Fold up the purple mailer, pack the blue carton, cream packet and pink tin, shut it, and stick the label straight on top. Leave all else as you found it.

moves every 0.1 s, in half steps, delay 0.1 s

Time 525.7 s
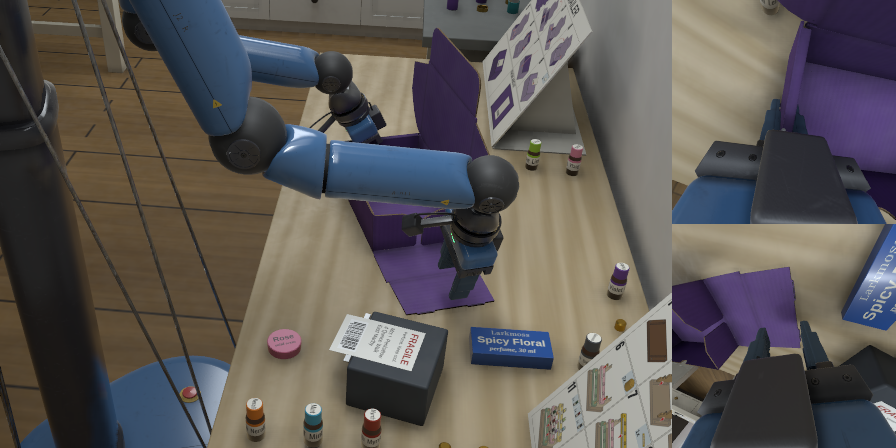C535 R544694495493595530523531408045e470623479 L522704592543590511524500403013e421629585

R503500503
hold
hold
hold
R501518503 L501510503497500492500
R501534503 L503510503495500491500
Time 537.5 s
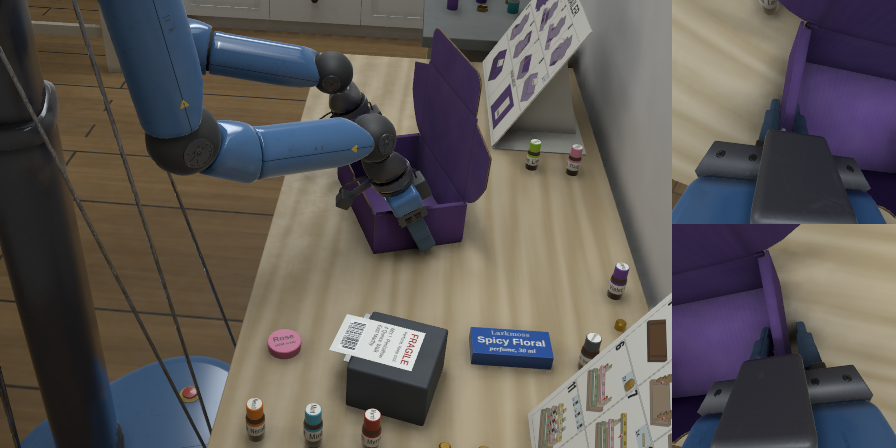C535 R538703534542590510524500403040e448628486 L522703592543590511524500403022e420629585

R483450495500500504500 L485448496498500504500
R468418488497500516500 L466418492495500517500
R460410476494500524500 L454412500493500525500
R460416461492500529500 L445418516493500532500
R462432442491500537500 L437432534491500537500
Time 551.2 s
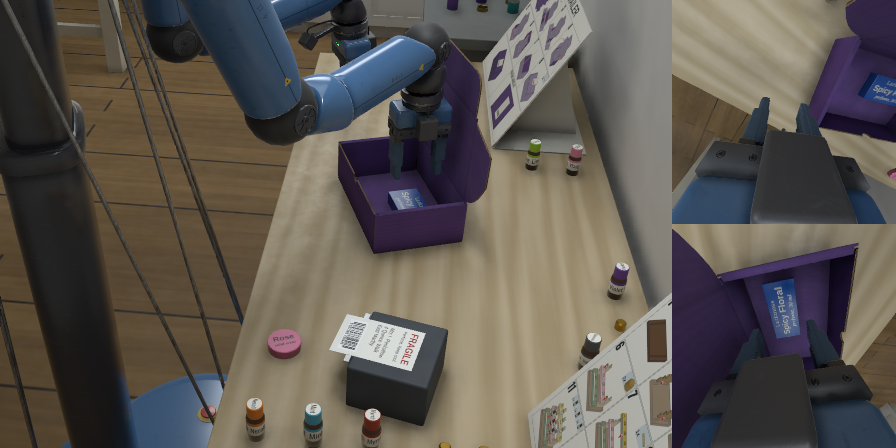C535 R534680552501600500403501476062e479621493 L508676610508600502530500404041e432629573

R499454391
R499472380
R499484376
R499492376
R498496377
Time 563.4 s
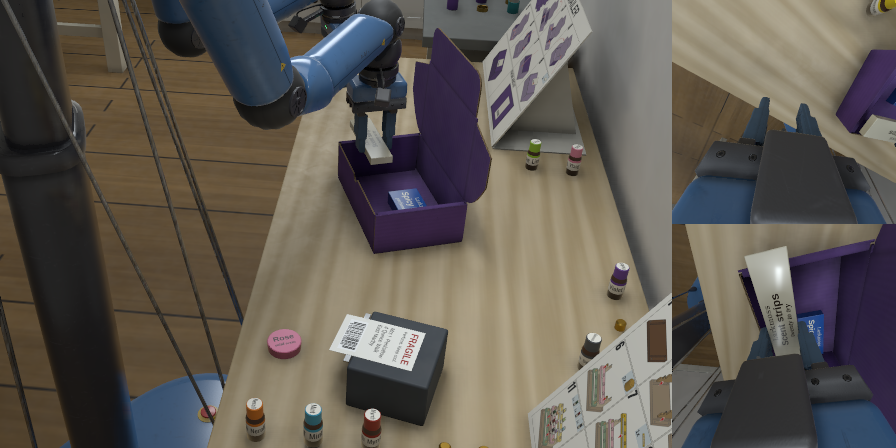C535 R516680570500600500597500523038e476619501 L503676629508600502530500404041e437628578

R501500498
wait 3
R501528498
R502558496
R502568496
R501568498
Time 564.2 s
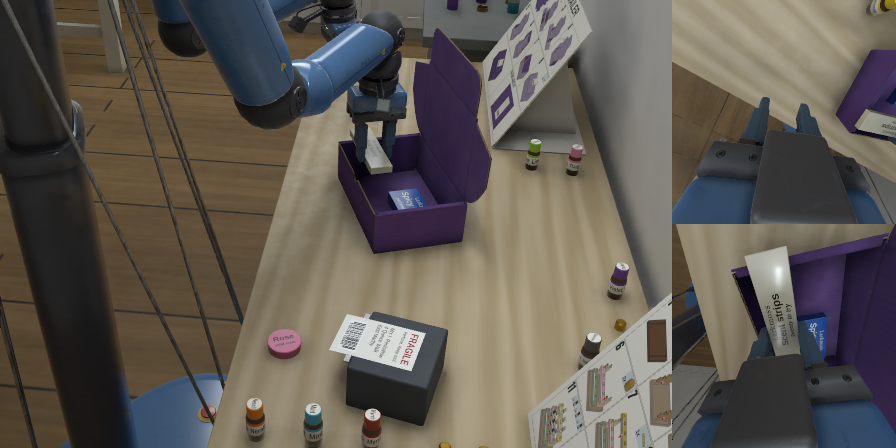C535 R517686570500600500597500523039e476619502 L503676629508600502530500404041e437628578

R499572497498500499504
R501568498
R501550498
R499538497
R498540495
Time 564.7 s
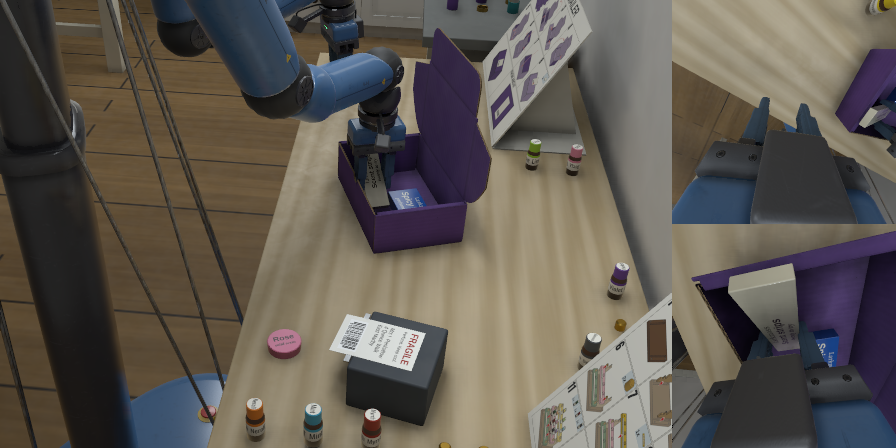C535 R517700570499600501597500524039e478617505 L503676629508600502530500404041e437628578

R498542495
hold
R498542495
R505504504500500500500 L504504506
hold
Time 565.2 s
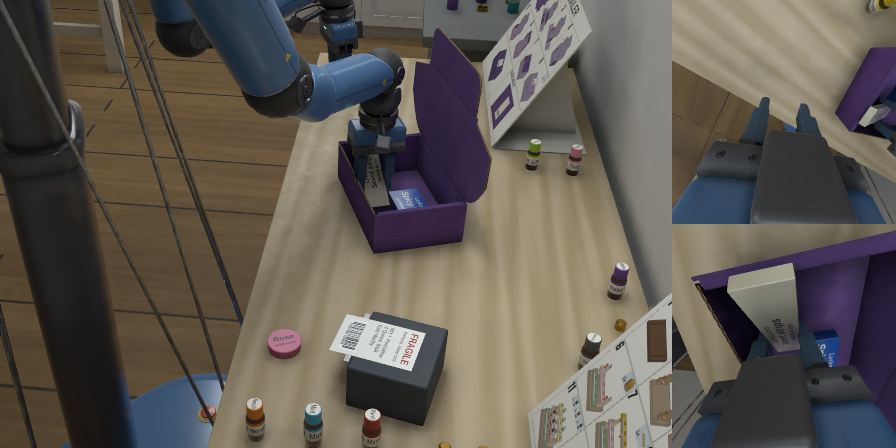C535 R517700570499600502597501524039e479617505 L502676628509600503530500404041e437628578

R504504506 L505502504
hold
L499498497
hold
R499502497
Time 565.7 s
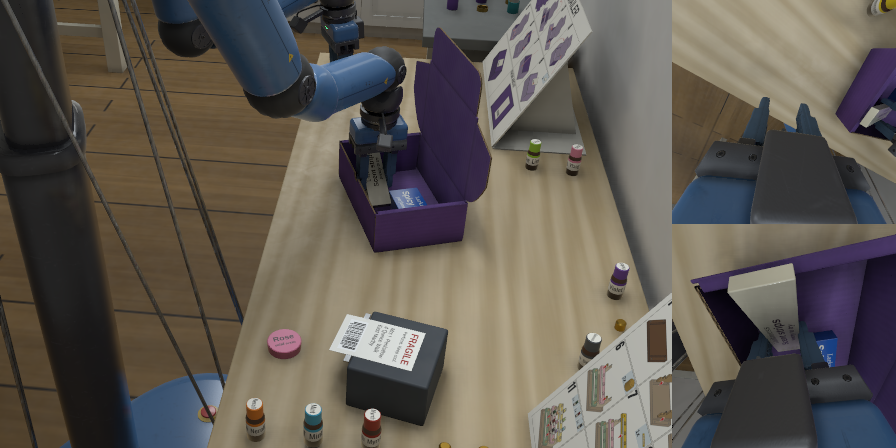C535 R518700571499600502597501524039e479617505 L503676629508600502530500405041e437628578

R501500498
R501496498
R499484497
R500466496
R502446494
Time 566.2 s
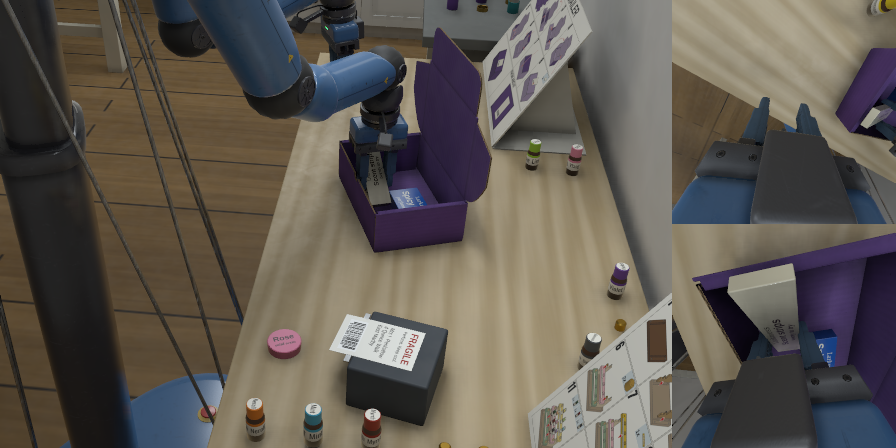C535 R518699571499600502597501524039e478617504 L503676629508600502530500404041e437628578

R502426494
R502412496
R502416496497514501500
R501434498497550501500
R499450497499578502500
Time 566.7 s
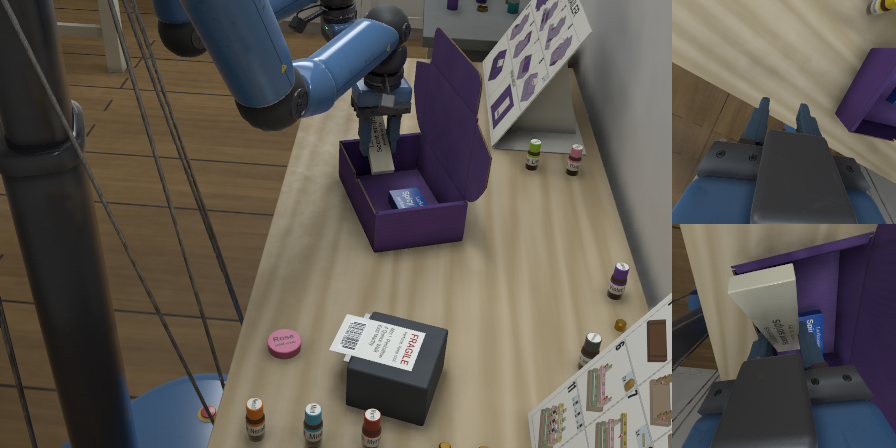C535 R518679569499600502598501520039e476620501 L503676629508600502530500404041e437628578

R495456496499588502500
R492460492499590502500
R490460489497590501500
R487462484497590501500
R485466480500590500500
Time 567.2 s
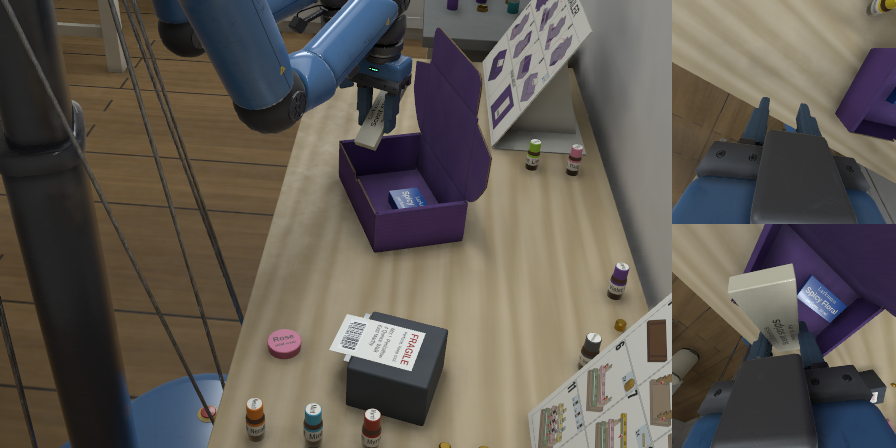C535 R517667568499600501582501442039e475620500 L503676629508600502530500404041e437628578

R481474479500590500500
R476486475497590501500
R476502479497590501500
R485520494500590500500
R496530509500590500500
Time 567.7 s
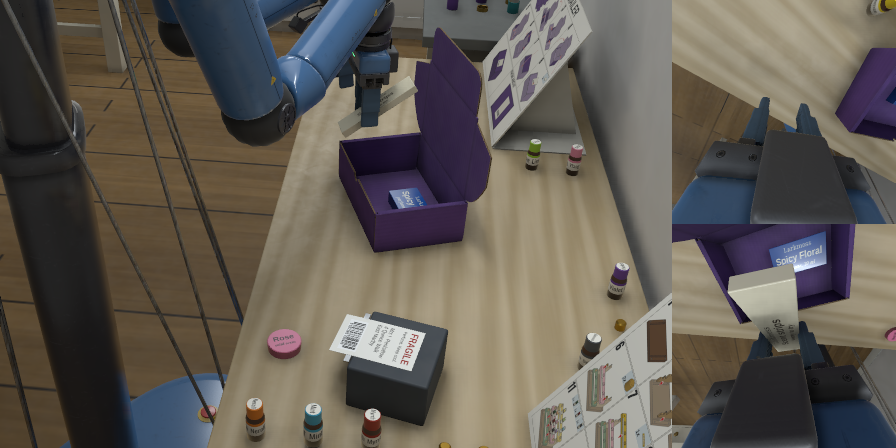C535 R511662562500600500509500400039e472623495 L503676629508600502530500404041e437628578

R508532523499590502500
R513528530500590500500
R517524531500590500500
R519520532500588500500
R519518532500590500500
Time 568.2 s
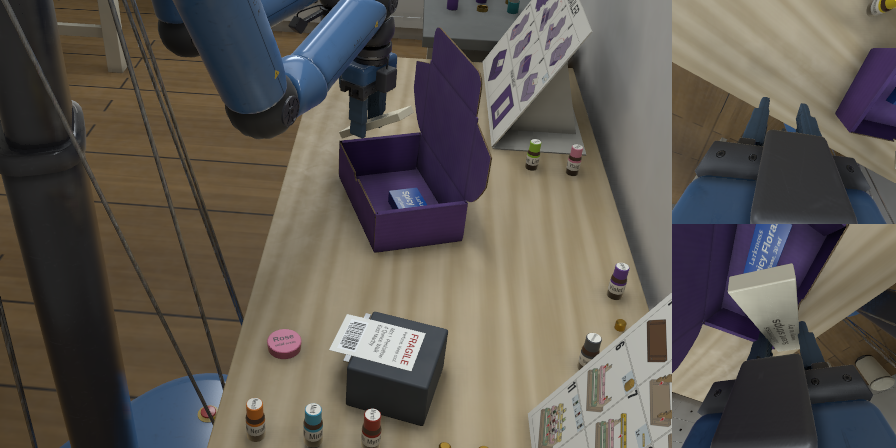C535 R513670568500600499430499428039e474621499 L503676629508600502530500404041e437628578

R516514529500578500500
R508508517500546500500
R504502506501518498500
hold
hold
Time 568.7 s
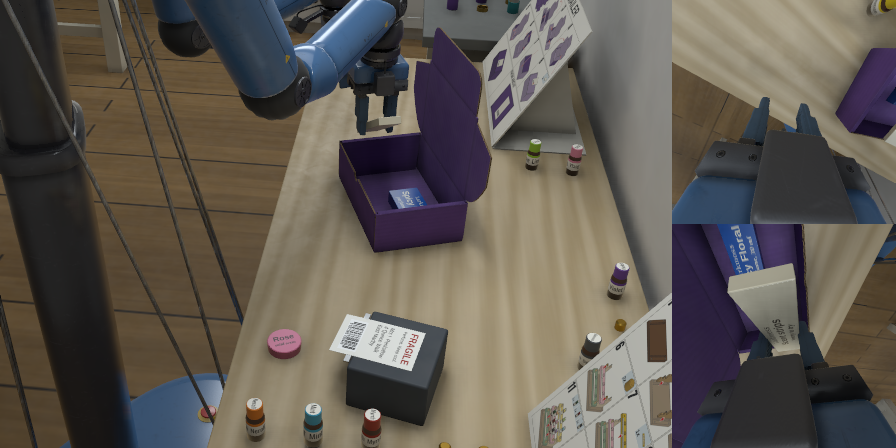C535 R517673574499600499403499476039e477618505 L503676629508600502530500404041e437628578

R498498499500500500500
hold
R500512500
R500538500
R498560499
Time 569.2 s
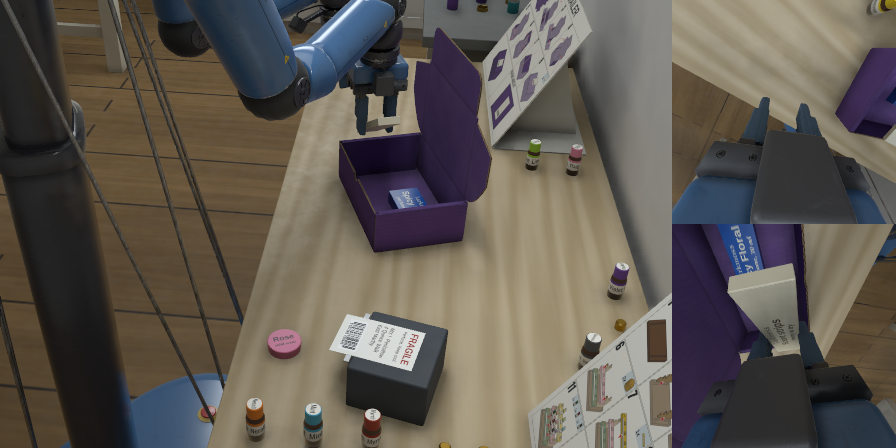C535 R517674573500600499403499476039e477618505 L503676629508600502530500404041e437628578

R498568499
R498568499
R500566500503502499500
R500560500
R500540500
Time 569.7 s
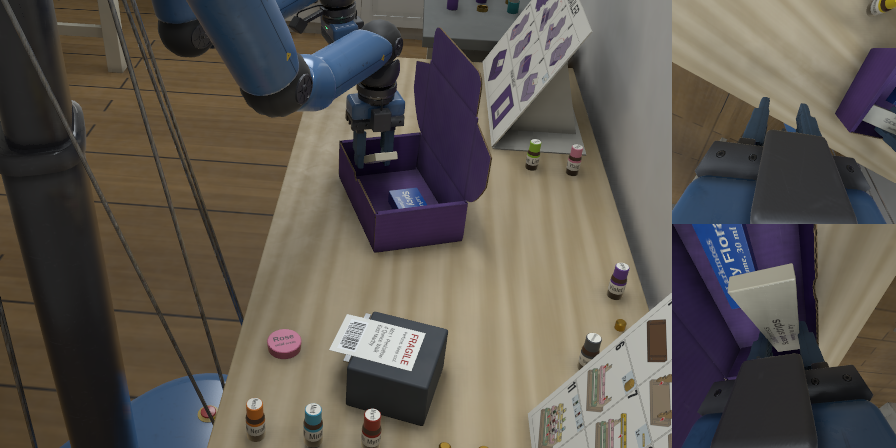C535 R516692573500600500403499477039e478617506 L503676629508600502530500404041e437628578

R500522500
R501518494
R500520489
R500518489
R502514490
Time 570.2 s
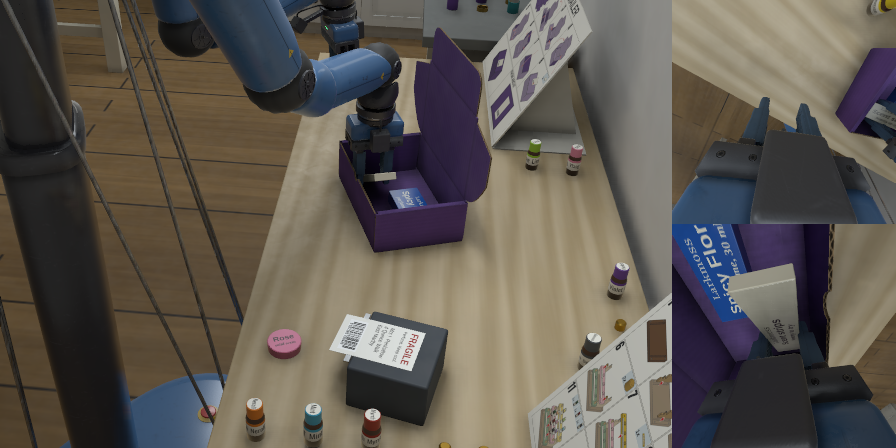C535 R517700572500600500403500477039e478616507 L503676629508600502530500404041e437628578

R503518488
R503522488
R502522490
R501520494
R500518496
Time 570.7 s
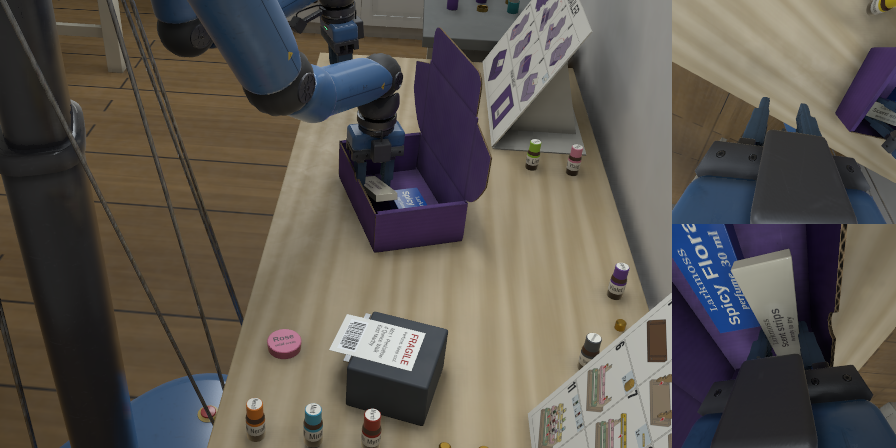C535 R517704571499600502403500477039e479617506 L503676629508600502530500404041e437628578

hold
R501508498
hold
hold
R500506500496500498510
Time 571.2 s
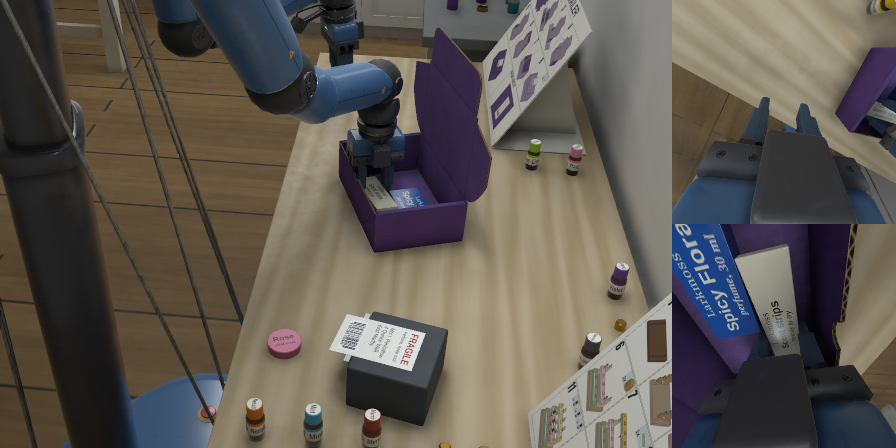C535 R517706570500600501403500477039e479616506 L503676629508600502530500404041e437628578

R500508500497500501508
hold
R498504499498500499500
hold
R500496500
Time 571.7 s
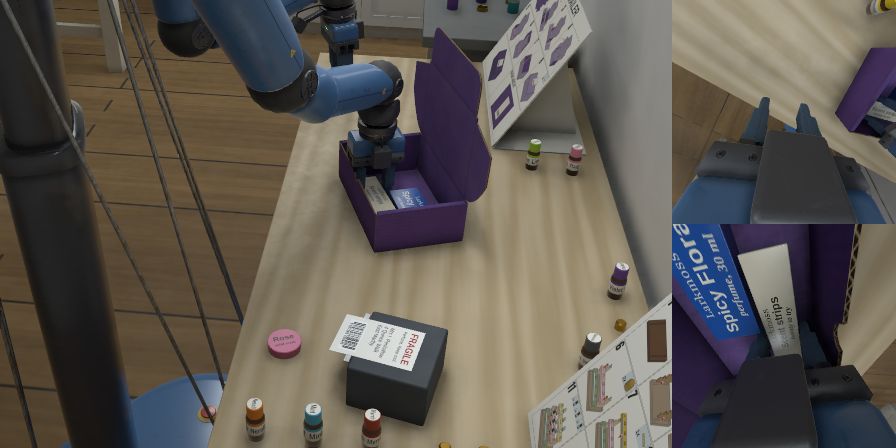C535 R517706570499600501403500477047e479616507 L503676629508600502530500404041e437628578

R500484500
R500468500
R500446500
R500426500
R498410499
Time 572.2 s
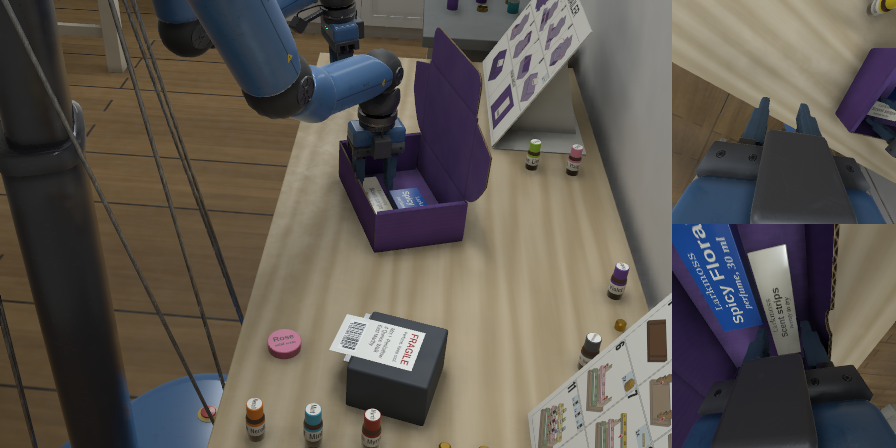C535 R517699570500600500403500477046e478618504 L503676629508600502530500404041e437628578

R498398495498502499500
R487404464497512501500
R475418432499524502500
R465448404500530500500
R458474386500532500500
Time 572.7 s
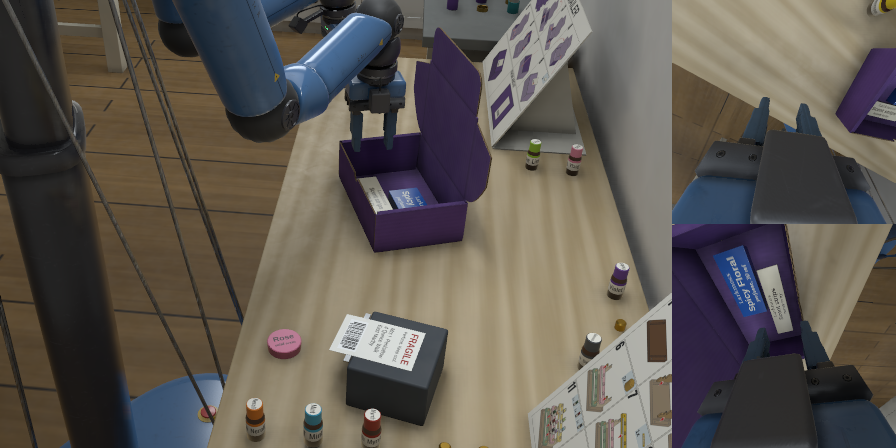C535 R514674563500600500401500486046e472623495 L503676629508600502530500404041e437628578

R454496380497532501500
R455506381497532501500
R457514382497532501500
R456520383499530502500
R455524383499530502500
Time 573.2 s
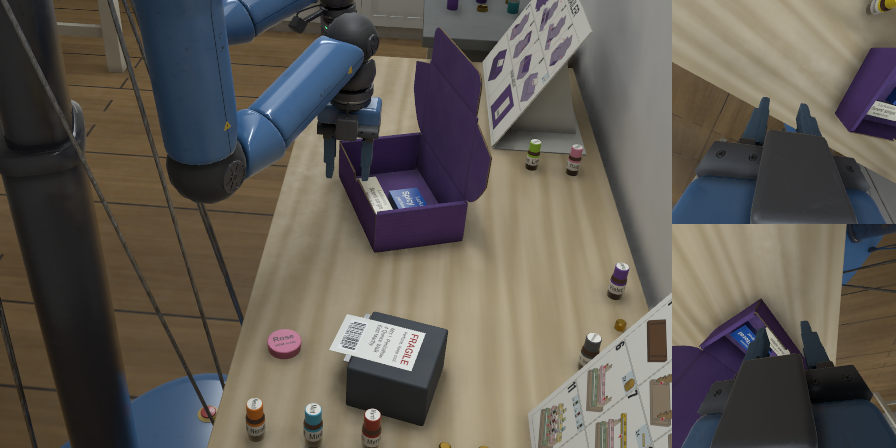C535 R503673531500600500401500516046e456629468 L503676629508600502530500404041e437628578

R456526385498532499500
R456528385498532499500
R458530386498530499500
R458532386498530499500
R458532390500530500500
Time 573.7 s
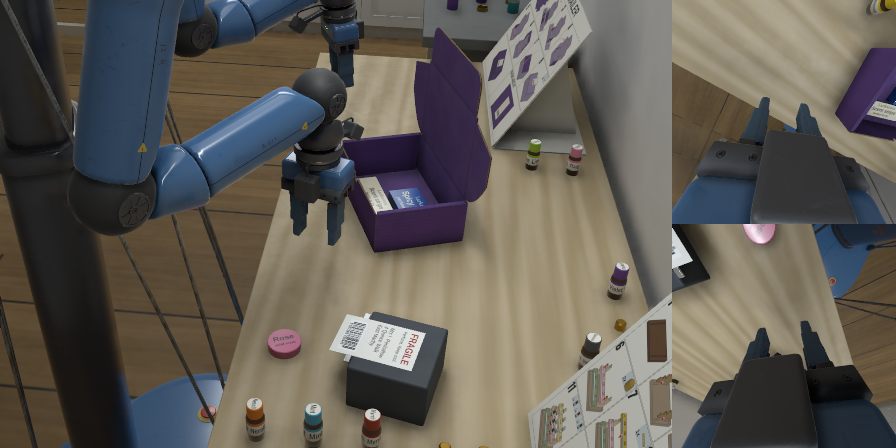C535 R491680499500600500410500544046e431623446 L503676629508600502530500404041e437628578

R465528404500526500500
R470524418498522499500
R474522428498518499500
R481516453498512499500
R492508477498506499500
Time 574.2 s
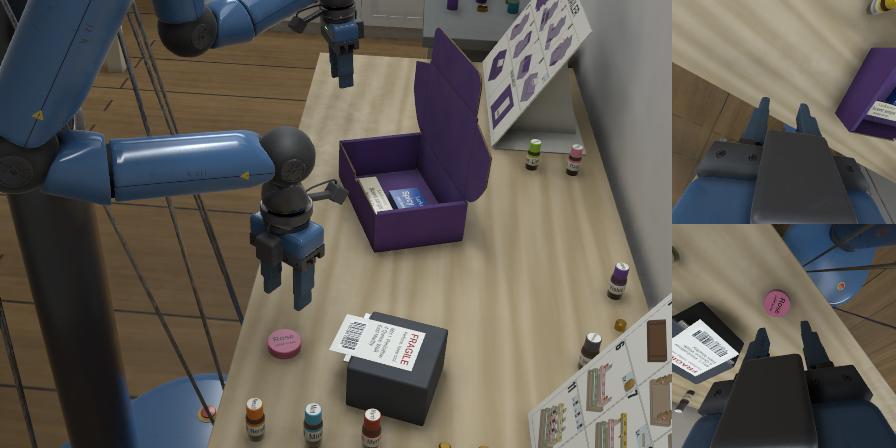C535 R481687474500600501423499564046e405613455 L503676629508600502530500404041e437628578

R499502491
hold
hold
hold
hold
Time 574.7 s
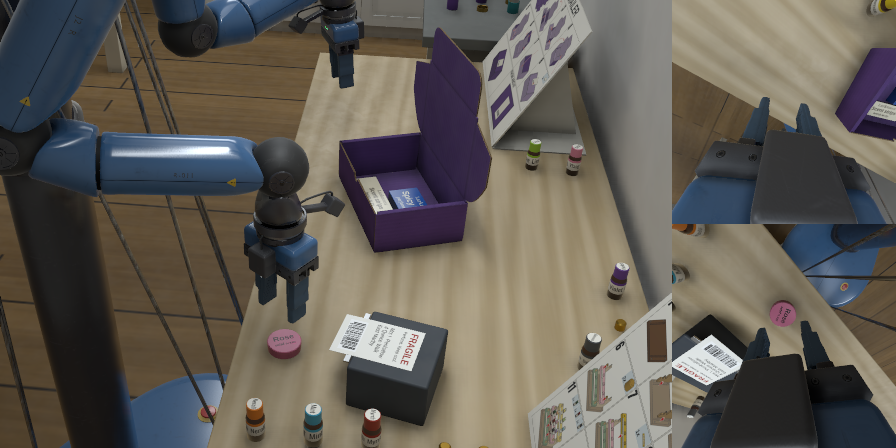C535 R480688471500600500425500566046e403612459 L503676629508600502530500404041e437628578

hold
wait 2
R500500500
hold
hold
R499516502500500500530
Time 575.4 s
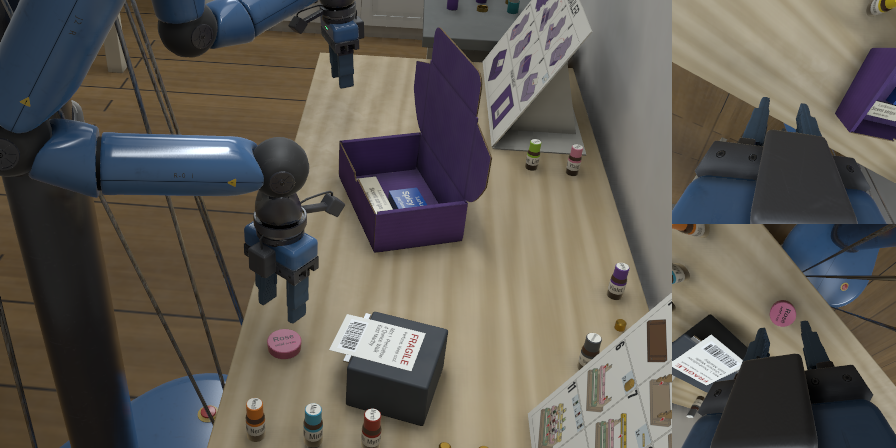C535 R480688471500600500425500566046e403612459 L503676629508600502530500404041e437628578

R499532502
R500538500
R500538500
R500538500
R500536500
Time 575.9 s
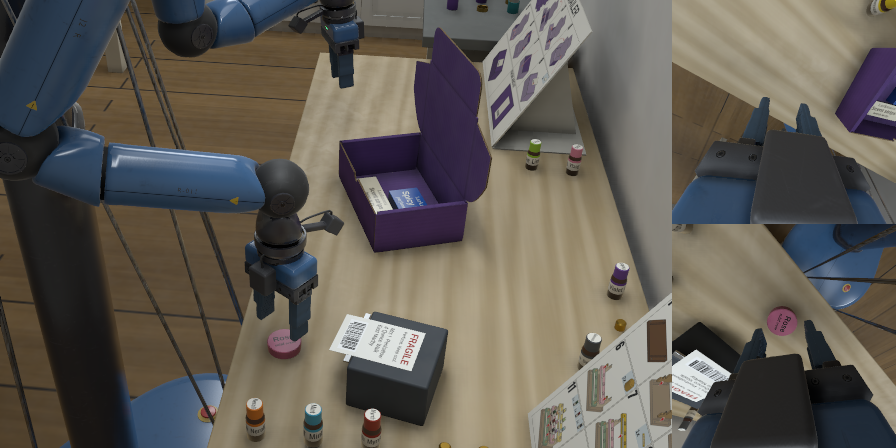C535 R480697471500600500425500566063e405613459 L503676629508600502530500404041e437628578

R500536500
R500534500
R500526500
R500514500
R500506500
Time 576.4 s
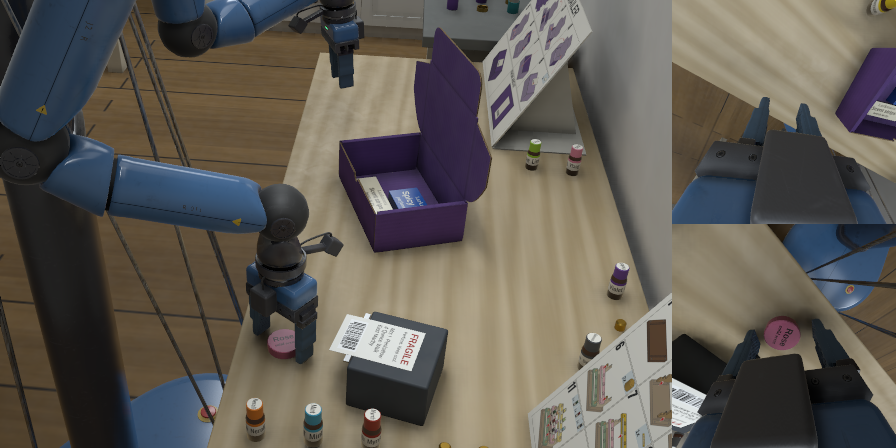C535 R480706471500600500425500566076e408615459 L503676629508600502530500404041e437628578

hold
hold
R500500500500500500466
hold
hold
R500498500
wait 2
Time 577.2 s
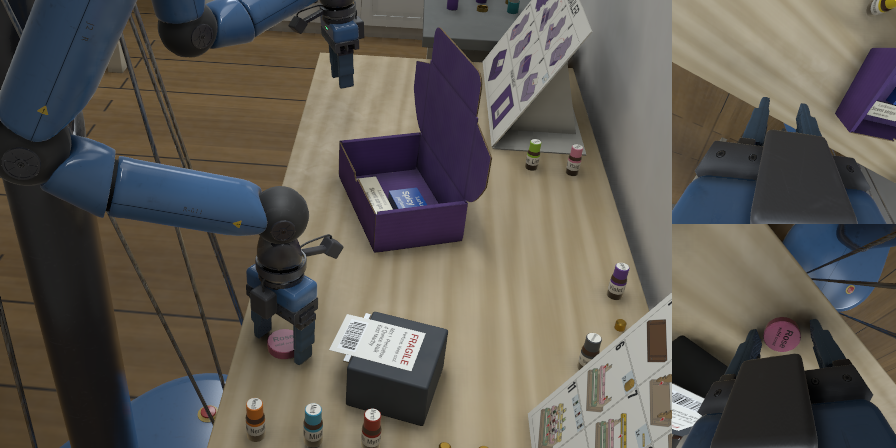C535 R480707471500600500425500566064e408615459 L503676629508600502530500404041e437628578

hold
hold
R500498500
R500488500
R498474499
R498454499
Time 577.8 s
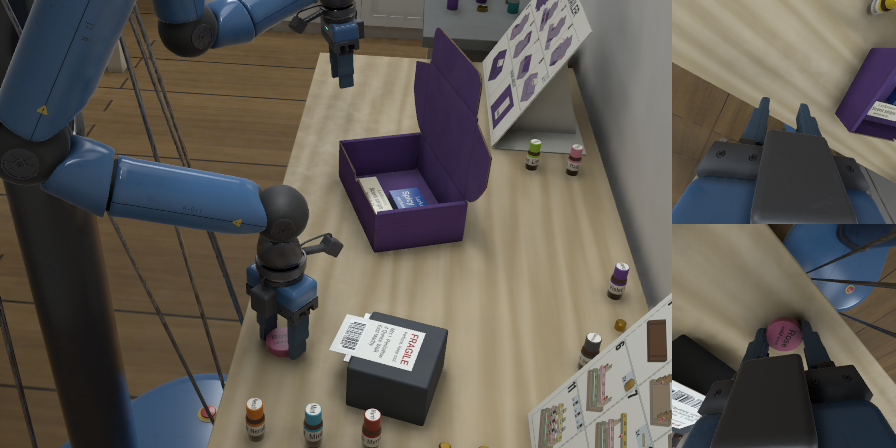C535 R480705471500600500425500566048e408615459 L503676629508600502530500404041e437628578

R500434500
R502420501
R500412504499494502500
R509406519499462502500
R520404539500428500500
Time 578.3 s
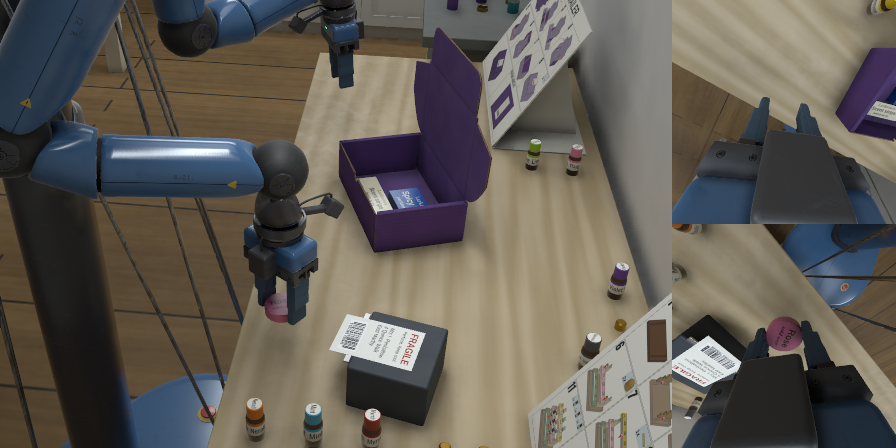C535 R480687471500600500424500565048e403612457 L503676629508600502530500404041e437628578

R531422564500414500500
R539446582501414503500
R546468596501412503500
R551482605502410501500
R553494605502410501500
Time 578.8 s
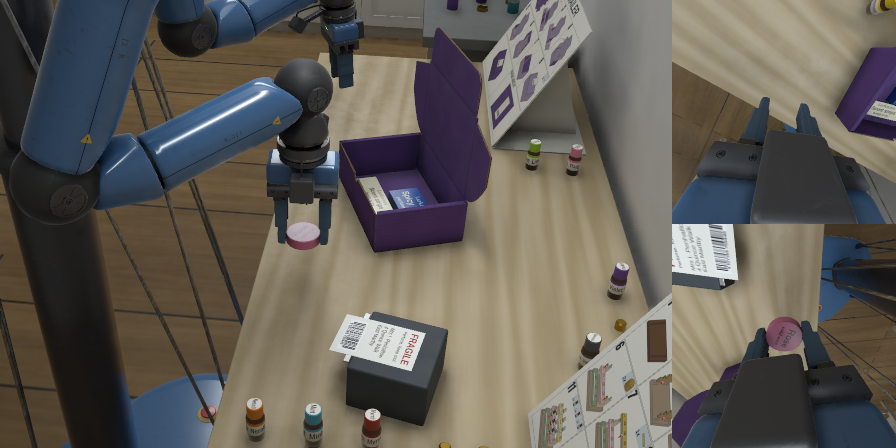C535 R489668489500600500400500494048e423620445 L503676629508600502530500404041e437628578

R555502604502410501500
R559506601500410500500
R562506599500410500500
R566506596502412501500
R570508591502412501500
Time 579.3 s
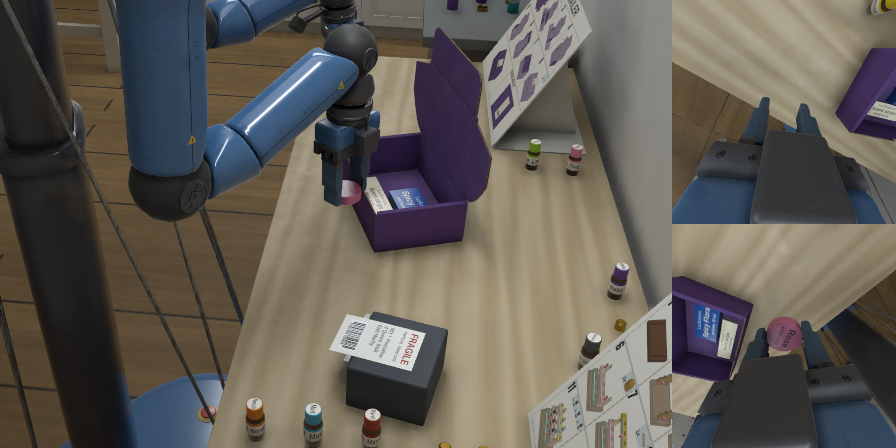C535 R504669517500600499440499420048e451629462 L503676629508600502530500404041e437628578

R574506586503410499500
R575502580503414499500
R548500551502446501500
R516498518501480498500
R500498500501496498500
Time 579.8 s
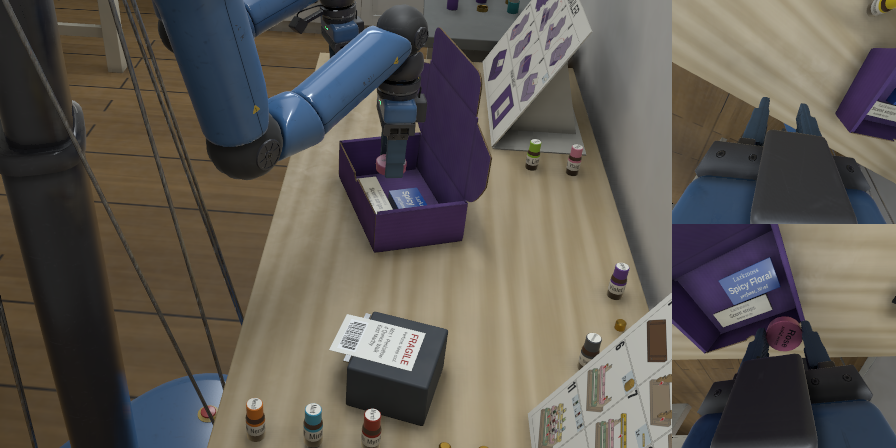C535 R522671539499600500509500400048e469626482 L503676629508600502530500404041e437628578

hold
hold
hold
B500502502
B498511508
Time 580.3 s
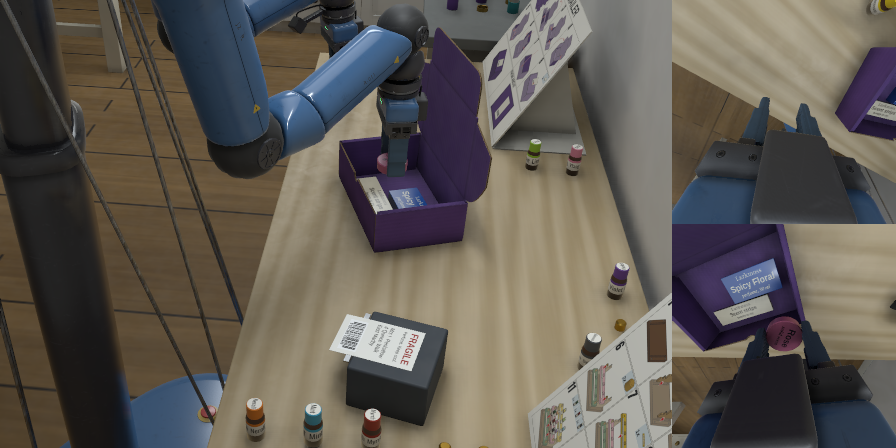C535 R522670539500600500511500401048e469626482 L503676629508600502530500404041e437628578

B496522516
R496498505 B495532524
B494538529
B493539529
B494534525
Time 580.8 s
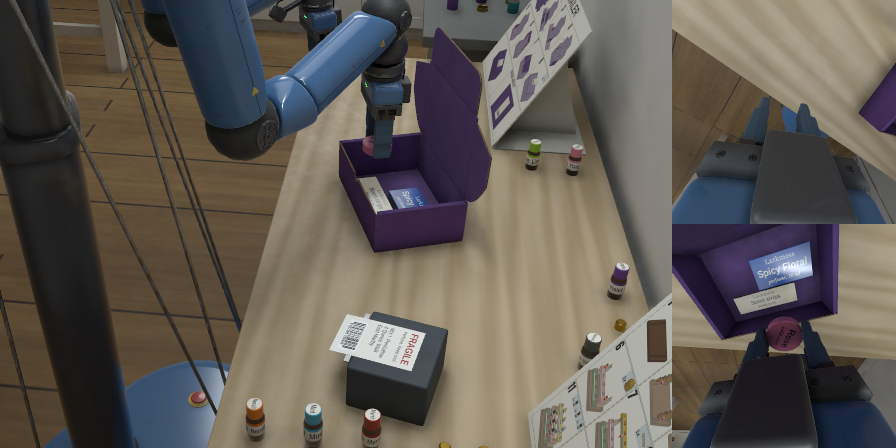C535 R515670557499600500518500402048e466626497 L490676646508600503536500407041e427628591

B496525519
B498513511
hold
hold
hold
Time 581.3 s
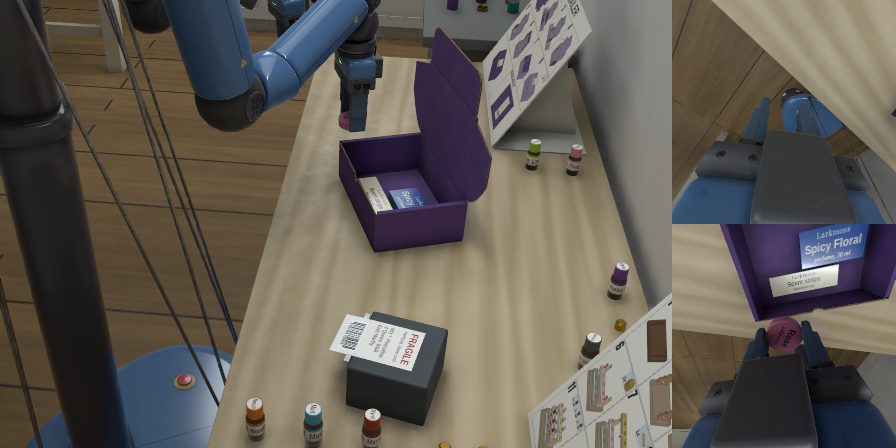C535 R507670574500600499524499403048e462626510 L476676661508600503542499409041e417628602

hold
hold
hold
hold
hold
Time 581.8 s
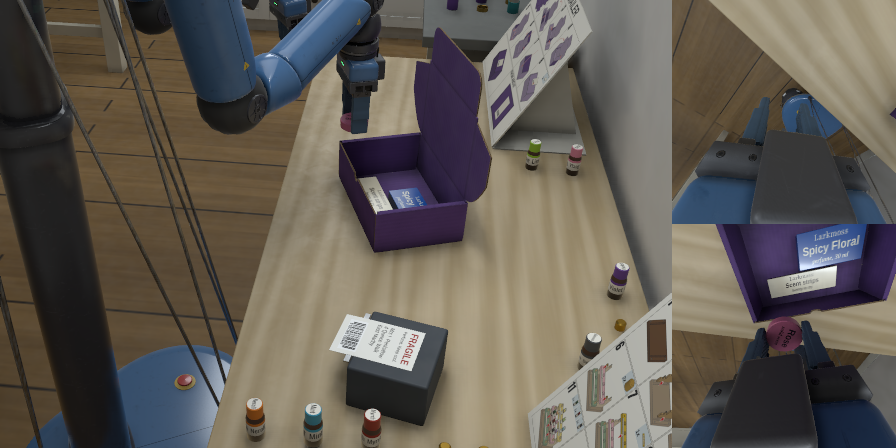C535 R507670574500600500524500403048e462626510 L476676661508600503542500409041e417628601

hold
R506500501 L507498494500506500500
R535502511 L537492475498532495500
R563508521 L569484451495560491500
R567532520 L584480440494572489500
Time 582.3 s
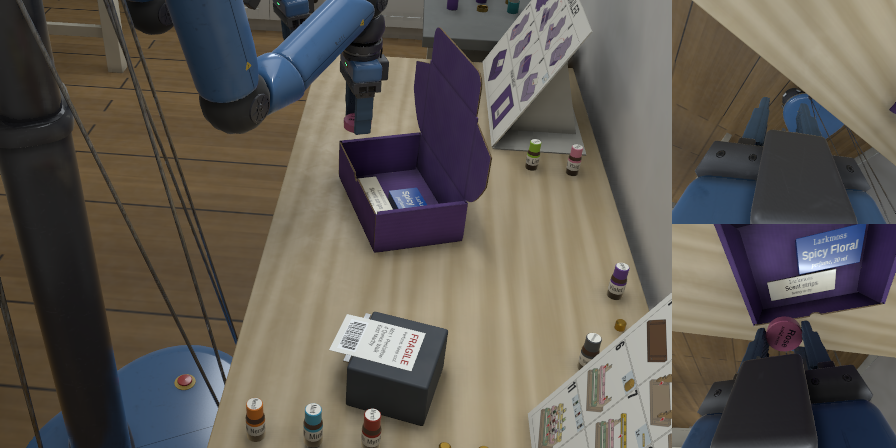C535 R511671574499600500524500403048e464626512 L480675658510600502532499405041e418628601

R553554514 L590480438494574489500
R530546506 L590478436494574489500
R512522503 L587476435494574489500
L584476436493574486500
R498500499 L583478438493574486500
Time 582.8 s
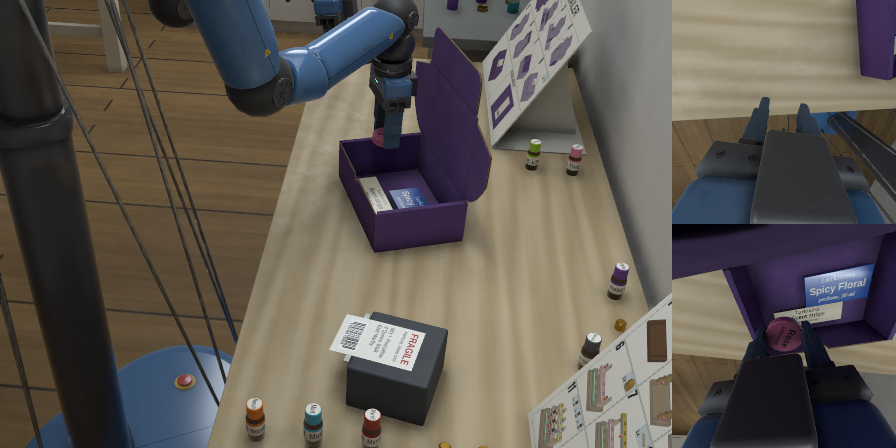C535 R523680578499600500524500403048e471623517 L504670641516598487463494407041e429626606

R498500499 L585480439494574489500
L587478439494574489500
L587478439492574488500
L582480441494570489500
L554486460497546492500
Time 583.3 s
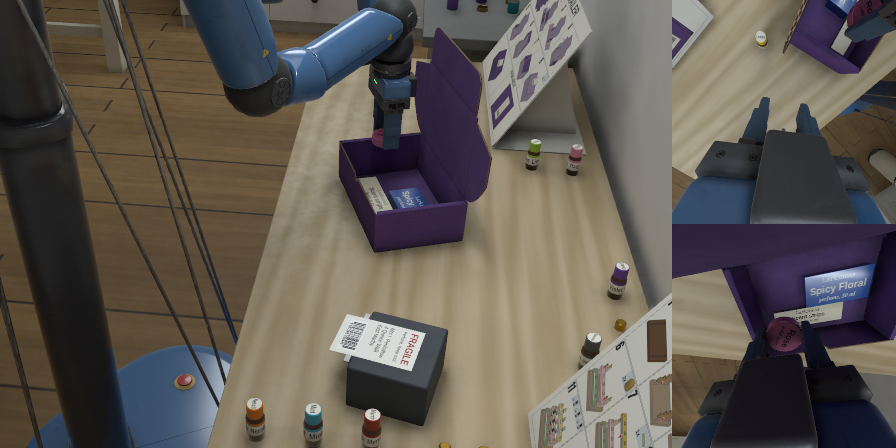C535 R522680578500600500524500403048e470623517 L528664624511595470411496455041e449619610

L523492482498520495500
hold
L497498501
hold
hold
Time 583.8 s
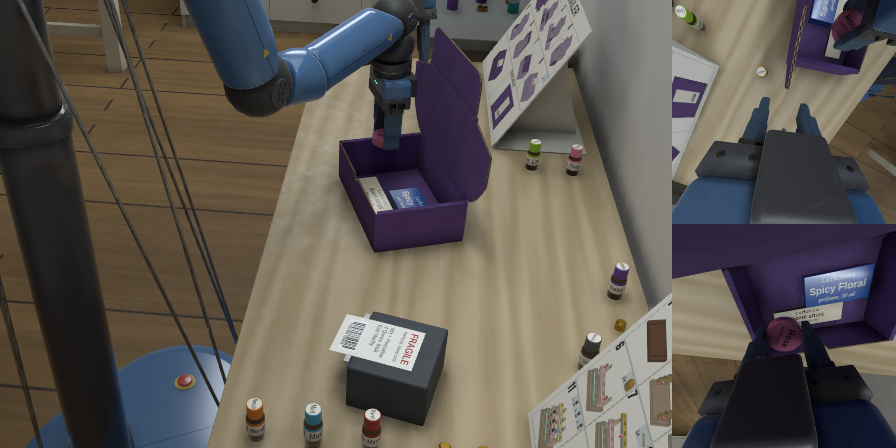C535 R522680578500600500524500403048e470623517 L535662619508594467403500476041e456614611

hold
hold
hold
L497498501
hold
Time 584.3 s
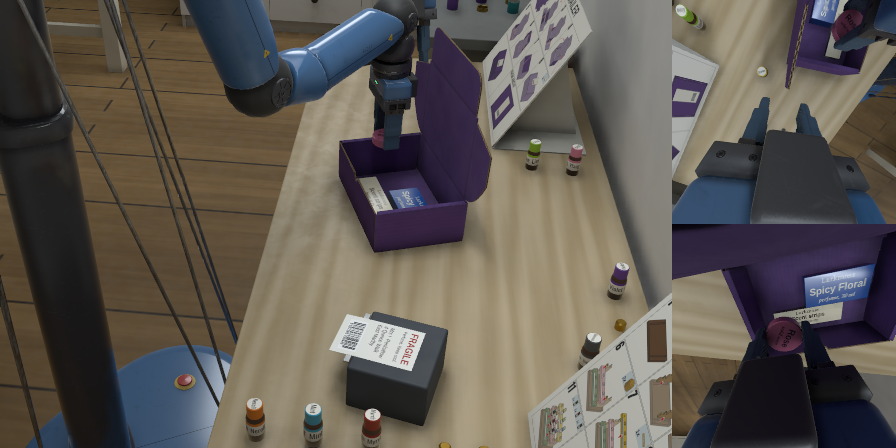C535 R522680578500600500524500403048e470623517 L536662619508594467403500476041e456614611

hold
hold
R514528504
R527556507
R531566509
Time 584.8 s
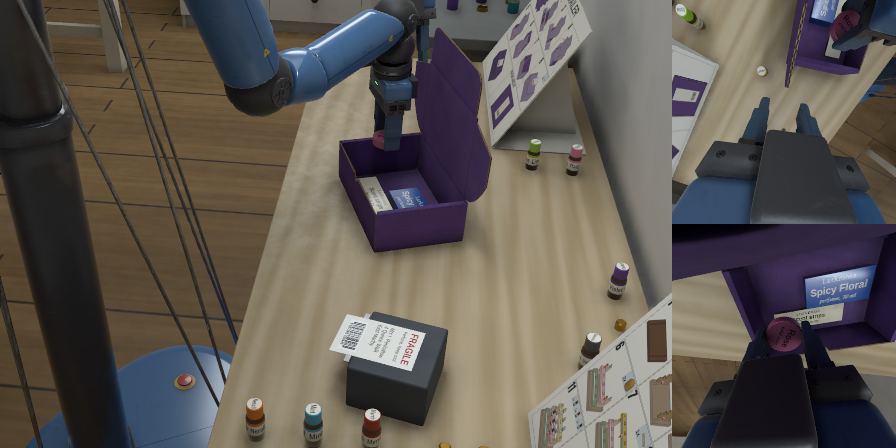C535 R523683578500600500524500403048e471623518 L535662619508594467403500476041e456614611

R527566509
R517568507
R507566503 L498500499
R503548499
R501526498
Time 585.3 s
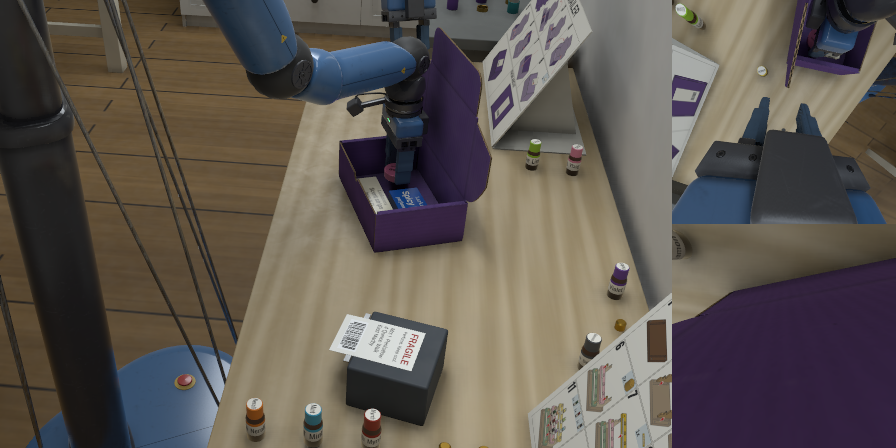C535 R529702580499600499524500403048e478619524 L535662619508594467403500476041e456614611

R500514500
R499508502
hold
hold
hold
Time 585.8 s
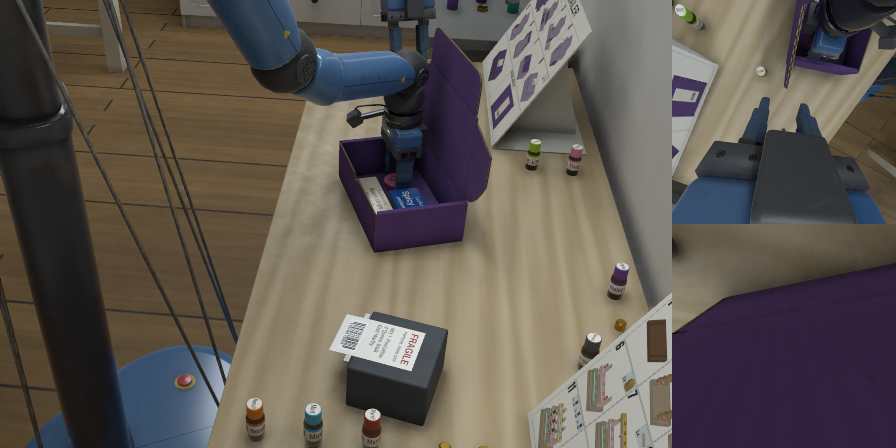C535 R529706580500600500524500403048e479618525 L535662619508594467403500476041e456614611

R500504500500500500510
R500504500500500500509
hold
hold
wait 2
R498492499
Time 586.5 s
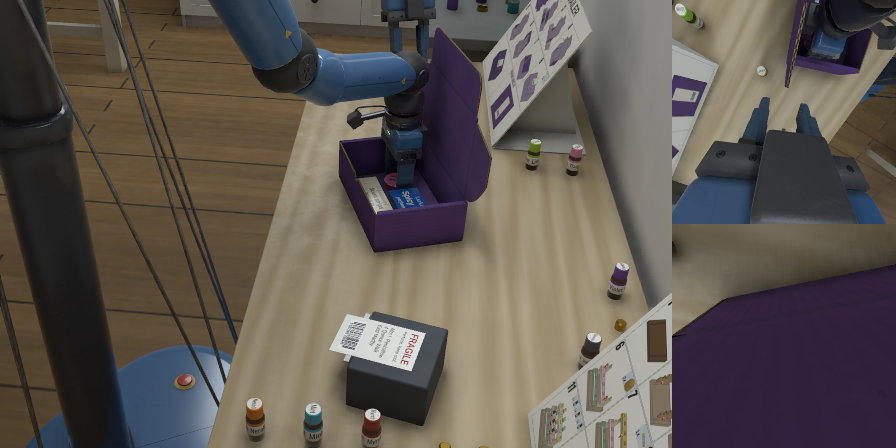C535 R530706580500600500524500403057e479618525 L535662619508594467403500476041e456615611

R498480499
R498458499
R498436499 L497500501
R500418500
R500402500500500500500
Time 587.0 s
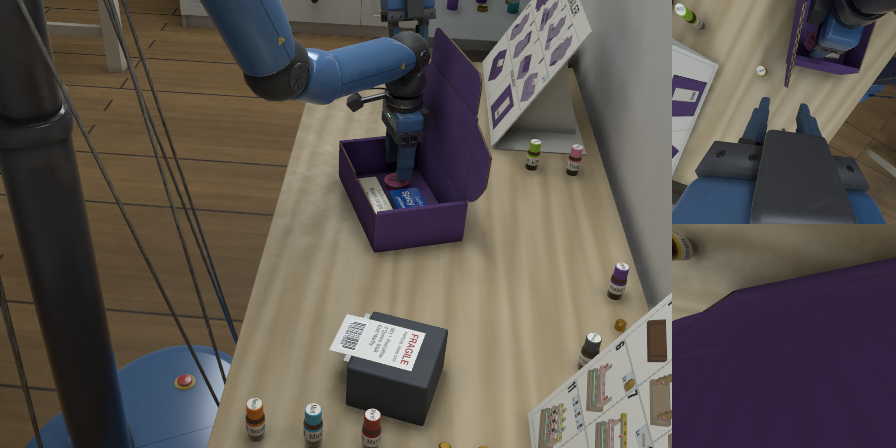C535 R529695580500600500524500403057e477620523 L535662619508594467403500476041e456615611

R494404478503490499500
R488420442506468496500
R480442411509454495500
R476458394511452494500
R476468388509450493500
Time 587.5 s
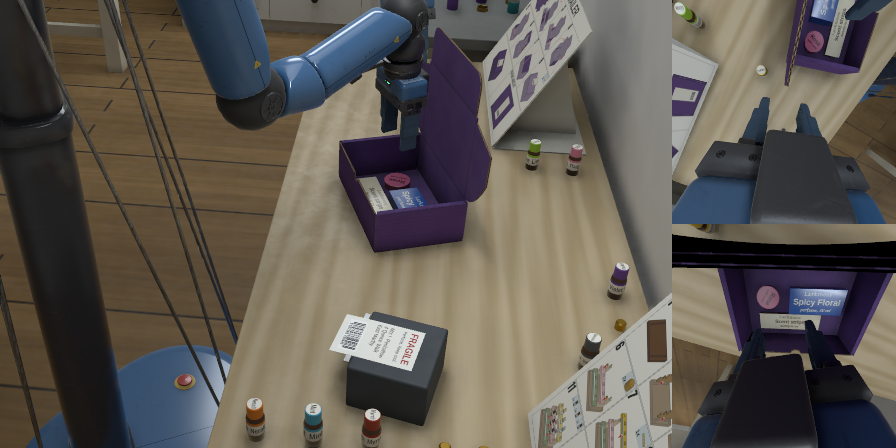C535 R526674566503600506547504412057e468625511 L535662619508594467403500476041e456615611

R478474388509450495500
R483478388509450495500
R488482386509450493500
R499484386509450493500
R514484386509450493500
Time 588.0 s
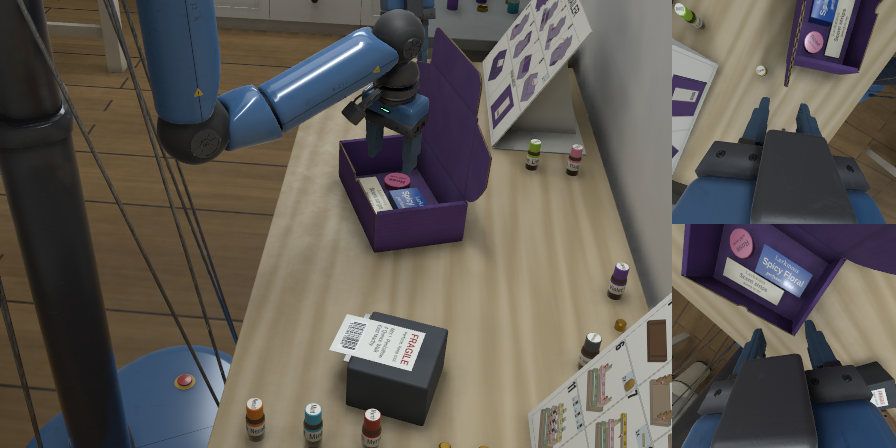C535 R522667535503598518582508444057e451629494 L535662619508594467403500476041e456615611

R536484396509450493500
R560488410509450493500
R586490437508450492500
R606492467508450492500 L502500501
R615494495509450493500
